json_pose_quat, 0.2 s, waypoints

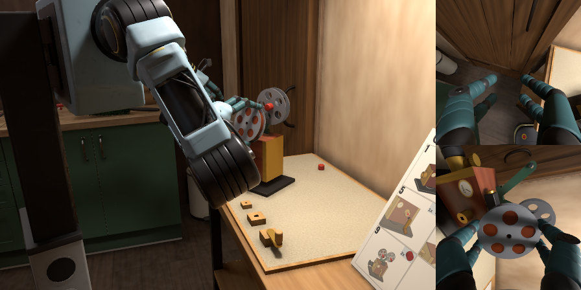R 396 -83 214, 94 8 -32, 33 -8 94, 86, tips 19 -51 131, 19 52 132, -19 53 131, -19 -50 132. L 520 299 209, 64 0 -77, 0 -100 1, 37, tips 19 27 131, 19 -26 131, -19 -26 131, -19 26 131. Base. Camera -144 -836 456, 49 82 -31, 85 -52 -5
{"right": {"position": [0.396, -0.083, 0.214], "rotation": [0.370, 0.581, 0.567, 0.452], "gripper": 0.086, "thumb": [0.019, -0.051, 0.131], "index": [0.019, 0.052, 0.132], "middle": [-0.019, 0.053, 0.131], "ring": [-0.019, -0.050, 0.132]}, "left": {"position": [0.520, 0.299, 0.209], "rotation": [0.002, 0.940, 0.003, 0.342], "gripper": 0.037, "thumb": [0.019, 0.027, 0.131], "index": [0.019, -0.026, 0.131], "middle": [-0.019, -0.026, 0.131], "ring": [-0.019, 0.026, 0.131]}, "base": [0.000, 0.000, 0.000]}

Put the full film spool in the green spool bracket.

{"right": {"position": [0.392, -0.026, 0.236], "rotation": [0.363, 0.535, 0.527, 0.552], "gripper": 0.071, "thumb": [0.018, -0.038, 0.131], "index": [0.019, 0.033, 0.133], "middle": [-0.019, 0.034, 0.132], "ring": [-0.019, -0.033, 0.132]}, "left": {"gripper": 0.036, "middle": [-0.019, -0.026, 0.132]}}
